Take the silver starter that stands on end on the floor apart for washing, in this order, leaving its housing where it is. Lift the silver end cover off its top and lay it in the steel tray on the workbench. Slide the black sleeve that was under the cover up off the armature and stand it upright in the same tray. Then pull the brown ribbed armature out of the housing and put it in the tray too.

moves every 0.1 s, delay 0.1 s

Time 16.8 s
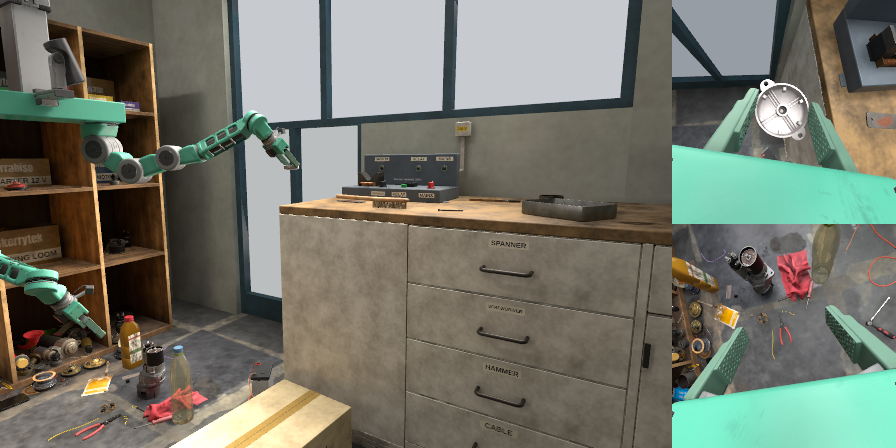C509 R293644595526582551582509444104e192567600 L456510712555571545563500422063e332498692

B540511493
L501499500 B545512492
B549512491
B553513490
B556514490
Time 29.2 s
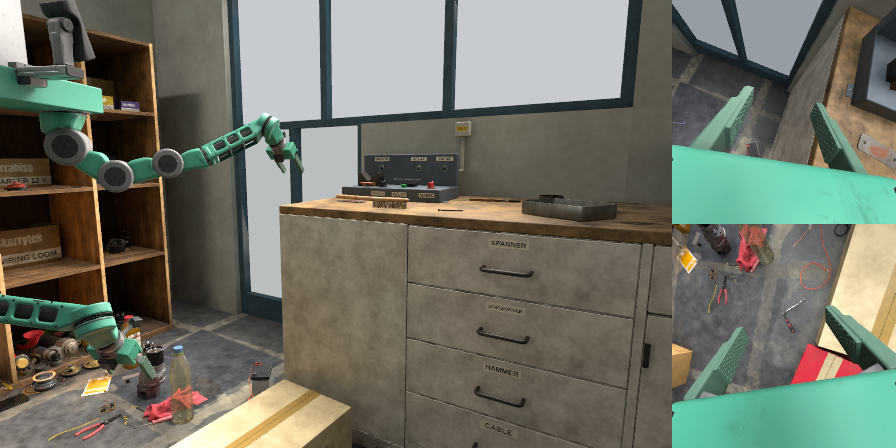C509 R360643521502582557598509485104e267567481 L454516697531570565590500457076e352506624

L456542493500495500500
L456543493500495501500
L456542493499495501500
L455543493499495501500
L455543493499495500500
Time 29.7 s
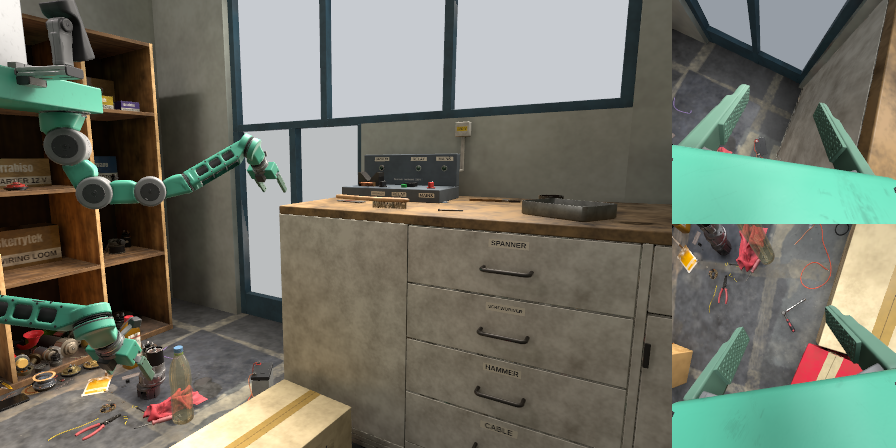C509 R359643521502582557598509485104e267567481 L434536694526570566593500464086e337529619

L454544492500495500500
L454544492500495500500
L455543493500495501500
L456543493499495501500
L456543493499495501500
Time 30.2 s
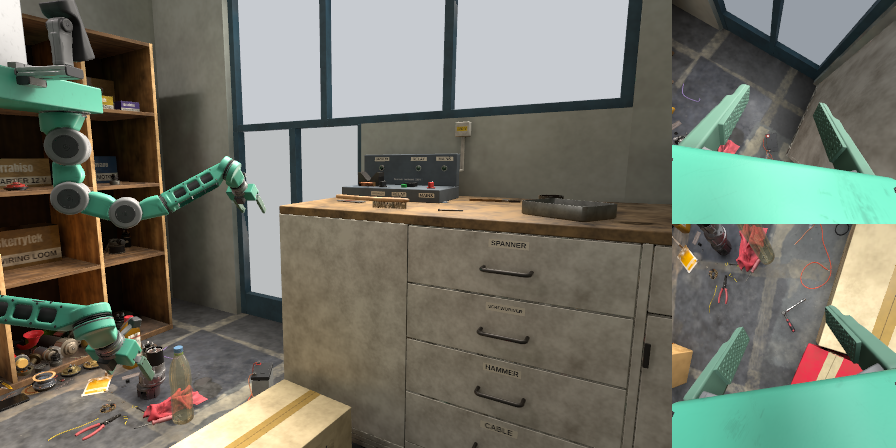C509 R359643520501582557598509485104e267567481 L412557690521570568596499471086e317546612

L456543492499495500500
L455543492500495500500
L455543493500495500500
L455544493500495501500
L456542493499495501500
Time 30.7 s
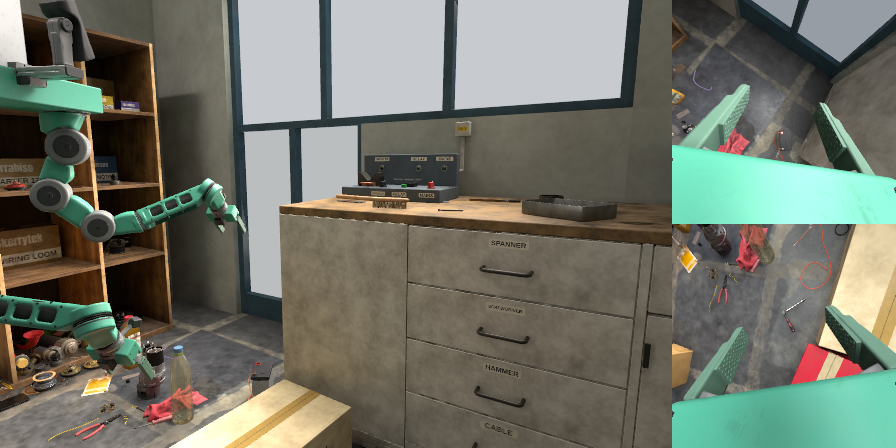C509 R359643521501582557598509485104e267567481 L390577686516571569598499479086e297555604

L455543492499496501500
L456542492500496500500
L455544492500495500500
L455543492500495500500
L455542492499495500500
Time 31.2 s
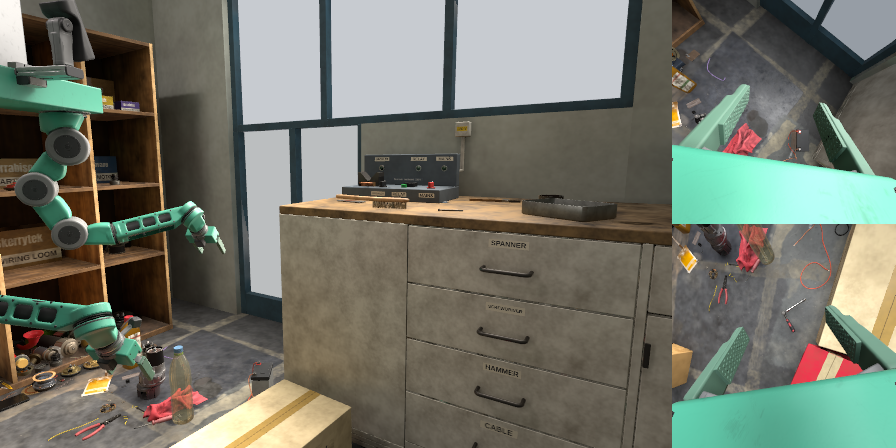C509 R359643521501582557598509485104e267567481 L369598683510572569599500486086e279559595

L455542493499495500500
L456542492500495500500
L455543492500496501500
L456543492500496501500
L457543493499496500500
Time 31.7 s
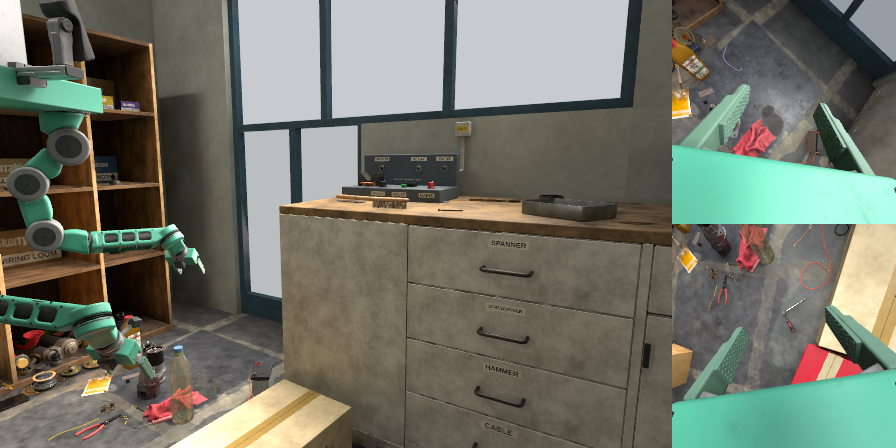C509 R359643521502582557598509485104e267567481 L347619679505572569600500494086e265558586

L458543493500495500500
L459544492500495500500
L459547492500496500500
L462548493500497500500
L464549494500496500500
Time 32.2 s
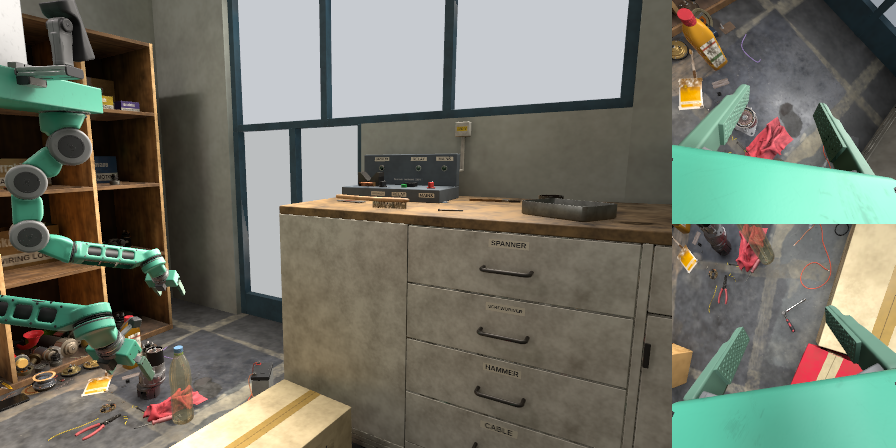C509 R359643521502582557598509485104e267567481 L326640676499573569600500501086e259557577

L467550494500496500500
L469552494499497500500
L474555495499498500500
L480555496500498500500
L488549498
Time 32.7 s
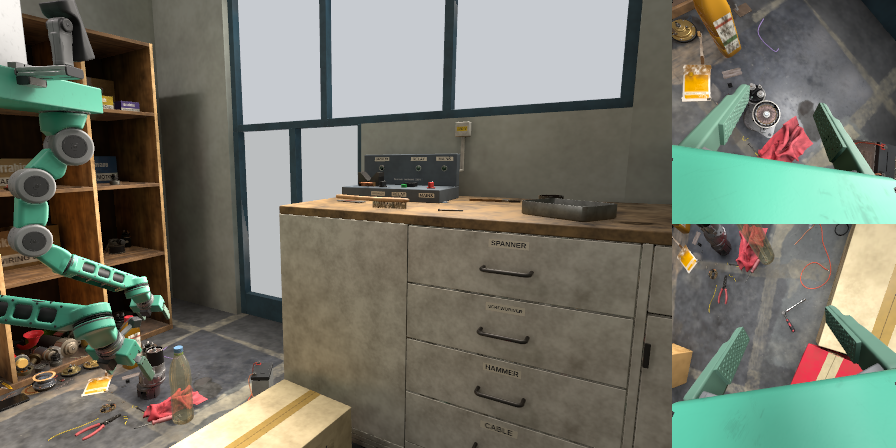C509 R359643521502582557598509485104e267567481 L310666673496573568600500507086e264561574

L494538499
L498522500
L499510499
hold
hold
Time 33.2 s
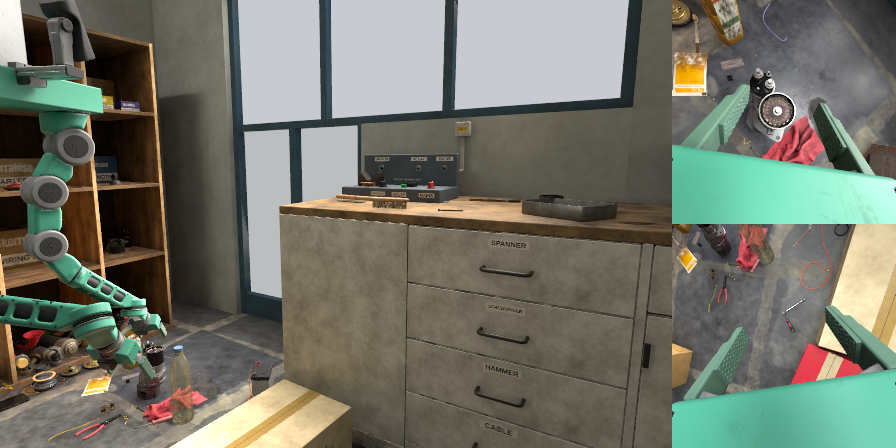C509 R359643521502582557598509485104e267567481 L307682672495573568600500508086e270565580

hold
L500509504
L500520506499499501500
L500530507
L501533506
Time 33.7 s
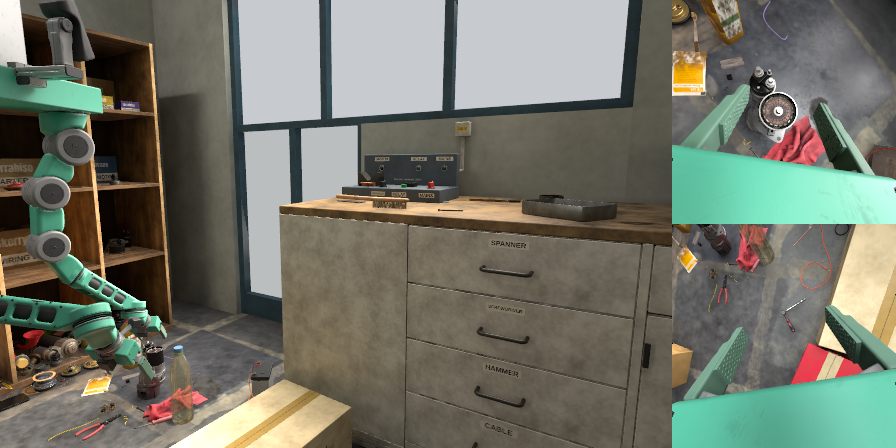C509 R359643520502582557598509485104e267567481 L306685673494573568600500508086e272567582

L500532503
L500527501
L499519499
L500512499
L500506499
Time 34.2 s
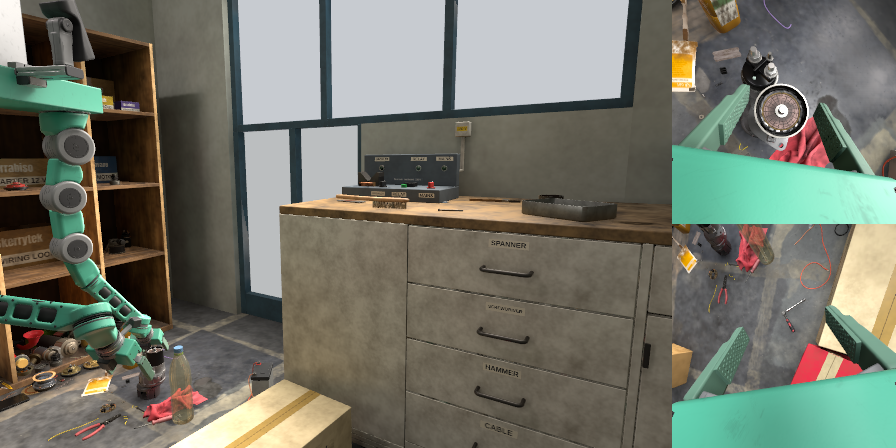C509 R359643521502582557598509485104e267567481 L307699675494573568600501509086e282571594

hold
hold
hold
L500500501500500500468
hold
hold
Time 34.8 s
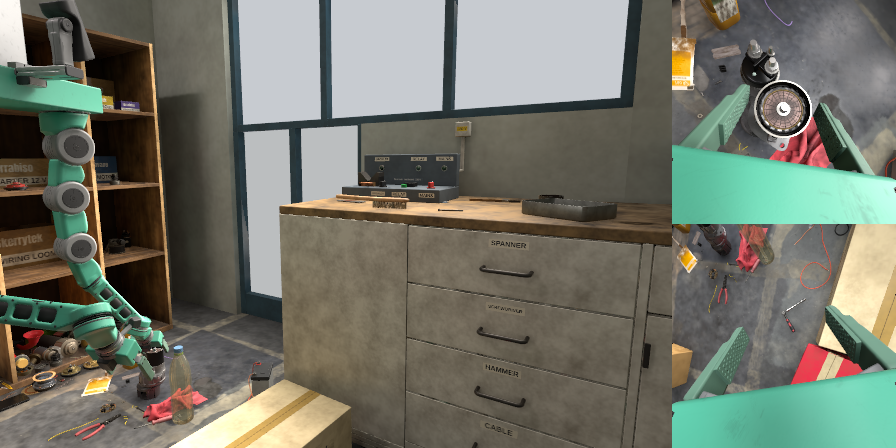C509 R359643521502582557598509485104e267567481 L306700675494573568600501509086e283571596

hold
hold
hold
hold
hold
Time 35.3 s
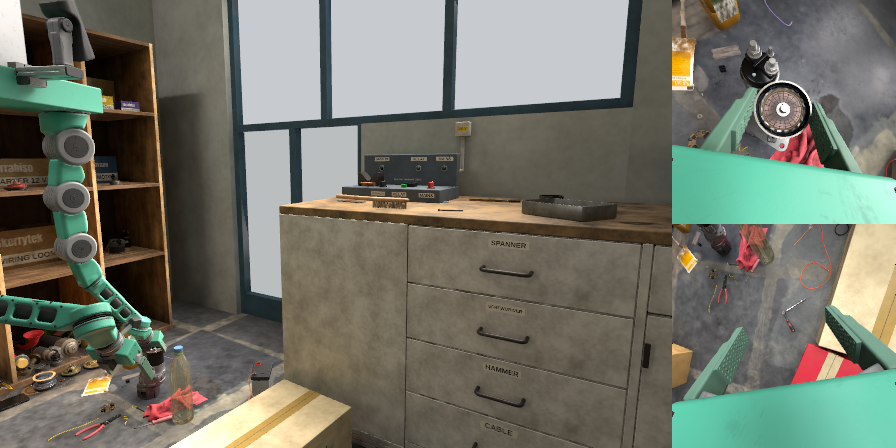C509 R359643521502582557598509485104e267567481 L306700675494573568600501509067e283571596

hold
hold
L500495500
L500485500
L500474500
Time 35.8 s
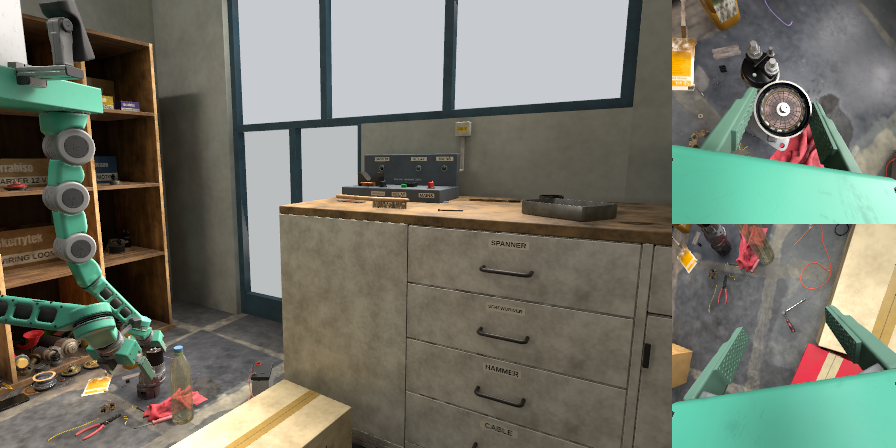C509 R359643521502582557598509485104e267567481 L306700675494574567600501509067e283571595

L499468500
L500466500
L501465501
L501464501
L501460501
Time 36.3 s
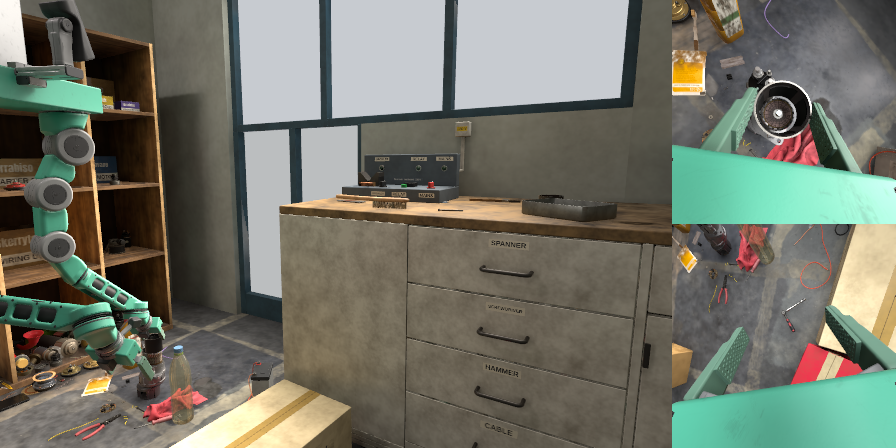C509 R359643520502582557598509485104e267567481 L306684674494574567600501509067e273567583

L503453502501501500500
L507446502
L512442503501502500500
L517442504501502500500
L522444505501503500500
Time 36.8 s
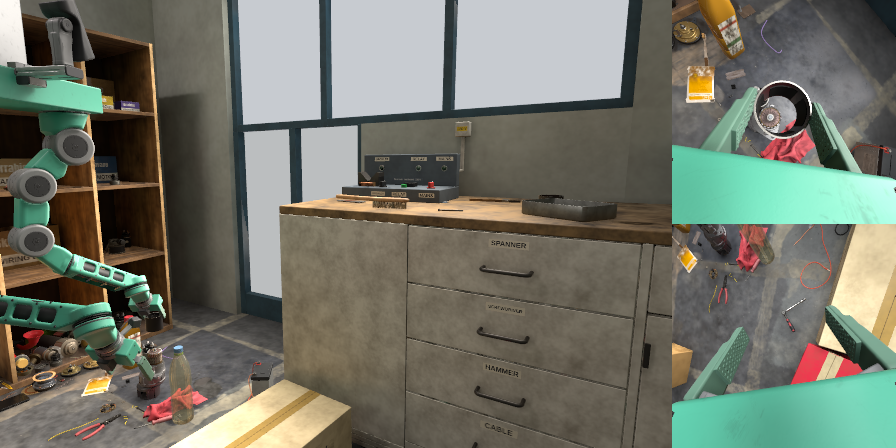C509 R359643520501582557598509485104e267567481 L309660675495574568600501507067e264560573

L527444506501504500500
L532448506501504499500
Re500501500 L537450507501505499500e496493512
L541453507501505500500
L544456508501506500500
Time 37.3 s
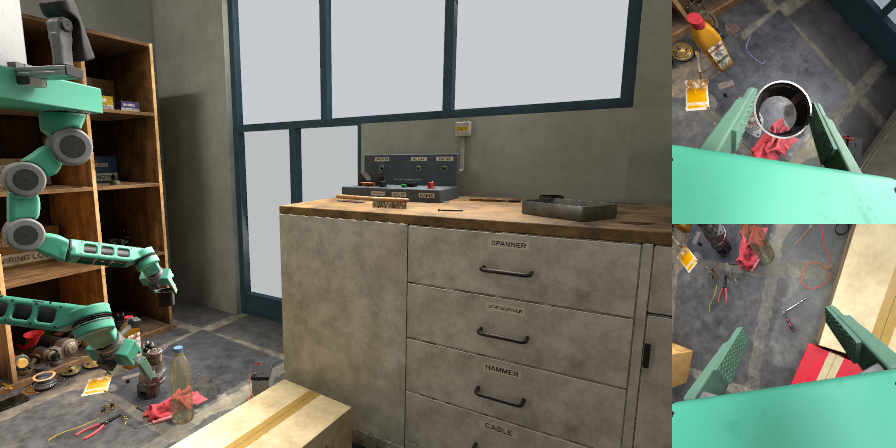C509 R359644520501582557598509485104e267567481 L324635677500573568600500500067e258555574

L546457508501506500500
L546457507500506499500
L546457507500506499500
L545458507501507500500
L545458507501507500500
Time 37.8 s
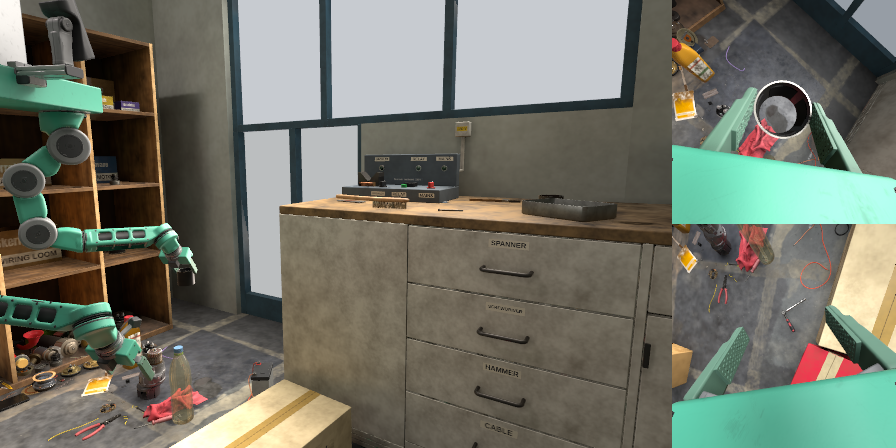C509 R359643520502582557598509485104e267567481 L346614680507573568600500490067e263556583

L546458507501506500500
L546457507501506499500
L546457507501506499500
L545457507501507499500
L545457507501506499500
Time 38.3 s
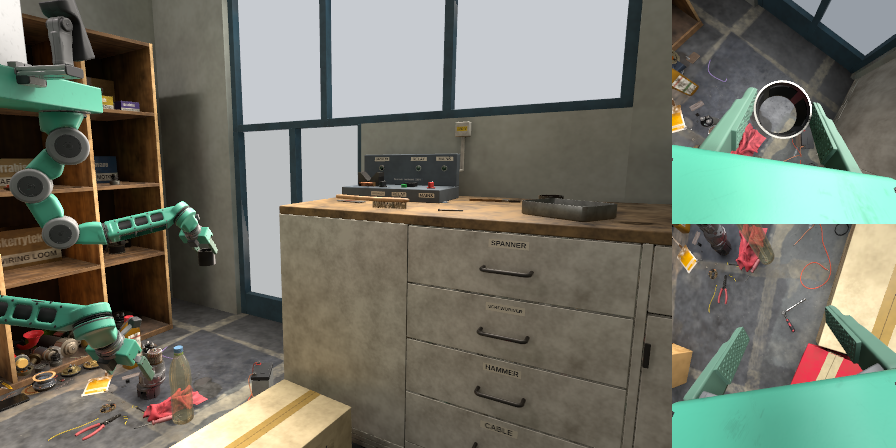C509 R359643521502582557598509485104e267567481 L368594683514572568598500480067e275557593

L546457506501506500500
L546457506501506500500
L545457506500507499500
L545457506500507499500
L545457506501506499500
